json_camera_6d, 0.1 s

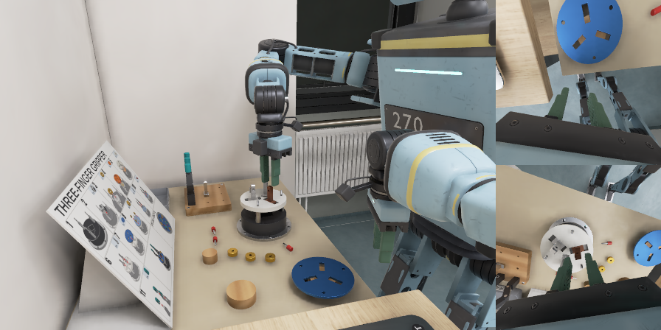R 59 38 852, 4 95 32, 66 22 -72, 25. L 266 168 641, 5 94 34, 13 -34 93, 36. Base. Camera 473, -4 -94 -33
{"right": {"position": [0.059, 0.038, 0.852], "rotation": [0.749, -0.240, 0.617, 0.661, 0.221, -0.717], "gripper": 0.025}, "left": {"position": [0.266, 0.168, 0.641], "rotation": [-0.990, -0.001, 0.140, 0.132, -0.339, 0.931], "gripper": 0.036}, "base": [0.000, 0.000, 0.000]}

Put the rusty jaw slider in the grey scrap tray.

{"right": {"position": [0.059, 0.035, 0.851], "rotation": [0.749, -0.240, 0.617, 0.661, 0.221, -0.717], "gripper": 0.025}, "left": {"position": [0.266, 0.166, 0.640], "rotation": [-0.990, -0.004, 0.140, 0.133, -0.336, 0.932], "gripper": 0.036}, "base": [0.000, 0.000, 0.000]}
